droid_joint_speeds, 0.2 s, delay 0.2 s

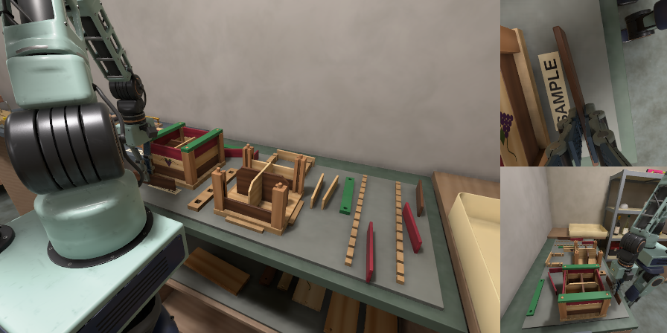R joints -54 33 -16 119 17 30 112, 349 275 79, 0 0 -100, -100 -8 0, 6. Torso joints 417. Base. Camera -140 -348 496, 78 40 -48, 45 -90 -1

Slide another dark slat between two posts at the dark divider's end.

[0.60, -0.64, 0.07, 0.06, -0.37, 0.55, -1.48, 0.97, 0.000, 0.000, 0.000, 0.00]
